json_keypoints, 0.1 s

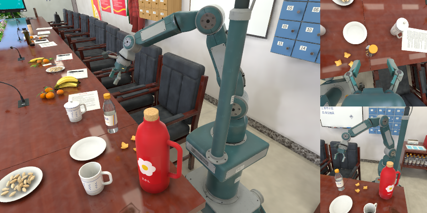R 437 401 305, 18 53 -83, 98 -7 17, 60. Base. Camera -476 667 694, 74 -43 -51, -51 -86 -2
{"arm": {"points": [415.2, 337.6, 404.5, 397.4, 404.3, 298.5, 475.9, 398.7, 311.8]}, "base": [0.0, 0.0, 0.000]}

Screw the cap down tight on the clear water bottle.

{"arm": {"points": [405.4, 309.7, 401.0, 387.8, 391.8, 304.1, 475.5, 383.0, 322.6]}, "base": [0.0, 0.1, 0.000]}
